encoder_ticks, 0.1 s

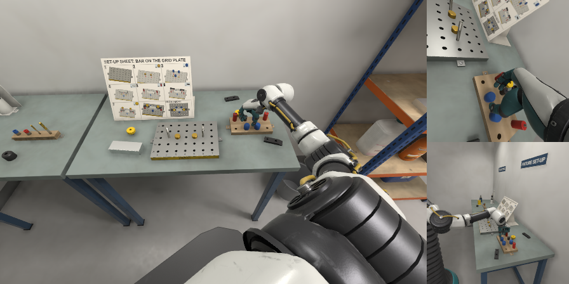R joints 13 52 77 65 -61 -25, 470 -547 73, 0 0 -100, 98 20 0, 40, tips 15 19 124, 24 74 126, 6 74 125, -10 40 66, -21 39 59. Torso joints 441. Base. Head -35 50. Camera 54 -51 679, 52 -37 -77, -58 -81 0
2199,2636,2921,2785,1356,1760,40,15,19,124,24,74,126,6,74,125,-10,40,66,-21,39,59,441,0,0,2048,1645,2621

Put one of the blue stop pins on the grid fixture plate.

2207,2609,2883,2771,1372,1733,39,15,19,124,23,74,126,6,74,125,-10,40,66,-21,39,59,441,0,0,2048,1645,2621
